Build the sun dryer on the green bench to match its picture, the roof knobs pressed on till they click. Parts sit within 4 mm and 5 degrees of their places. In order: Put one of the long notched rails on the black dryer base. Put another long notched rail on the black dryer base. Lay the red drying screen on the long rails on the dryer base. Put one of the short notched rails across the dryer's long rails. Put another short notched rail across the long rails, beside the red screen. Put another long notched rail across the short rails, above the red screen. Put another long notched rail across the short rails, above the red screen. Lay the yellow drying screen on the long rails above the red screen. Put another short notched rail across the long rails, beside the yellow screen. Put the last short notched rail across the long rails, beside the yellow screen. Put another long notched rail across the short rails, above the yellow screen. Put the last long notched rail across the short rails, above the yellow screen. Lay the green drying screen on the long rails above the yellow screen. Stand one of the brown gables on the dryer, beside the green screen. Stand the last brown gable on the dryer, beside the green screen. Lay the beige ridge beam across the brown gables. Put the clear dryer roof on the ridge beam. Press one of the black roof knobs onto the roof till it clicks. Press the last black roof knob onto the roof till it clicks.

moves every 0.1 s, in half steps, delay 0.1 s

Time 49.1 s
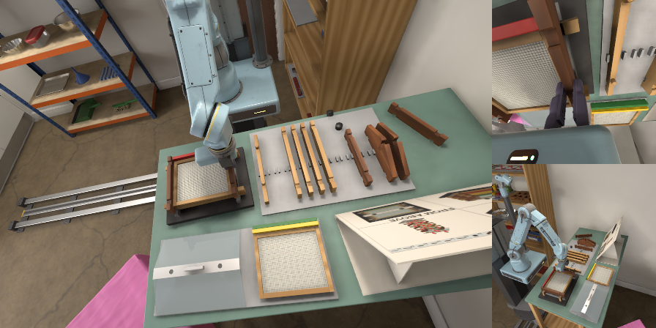C559 R462642327499600499599501517011e463532385

R500514500
R500510500
hold
R500500500
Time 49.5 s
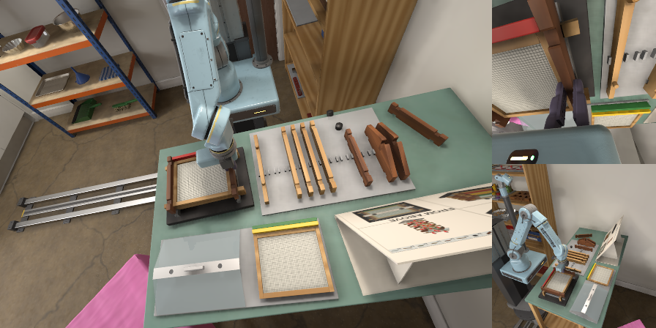C559 R462644328499600499599501517011e463533384

hold
hold
R500500500500500500510
R500500500500500500507
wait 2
